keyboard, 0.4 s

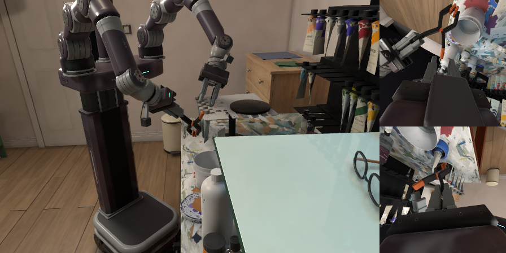R -53 331 880, 54 65 53, -84 37 40, 9. L 46 298 896, -30 74 -60, 93 38 -1, 30. Camera 1370, -2 40 92, 100 4 0

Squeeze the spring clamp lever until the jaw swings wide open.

R> x9 L> a1 f1 s1
